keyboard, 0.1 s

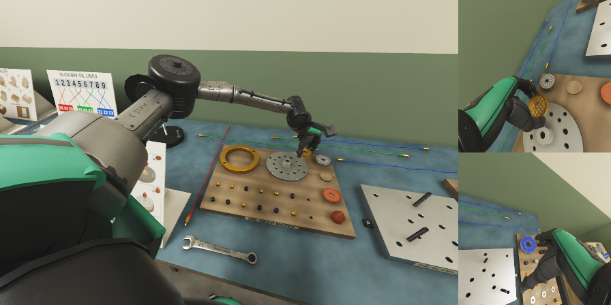R 631 217 235, 0 100 1, 74 -1 67, 96, tips 15 -12 123, 21 106 124, 4 106 125, -13 107 122, -28 104 102. L 275 421 488, 0 100 0, -82 0 -57, 49, tips 15 -14 124, 24 -77 125, 6 -77 125, -10 -40 59, -21 -39 54. Base. Head 38 39. Camera 517, -2 65 76, 100 3 0

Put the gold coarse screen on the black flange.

L> a22 r5 w16 q9 x15 ring 0 -1 -1
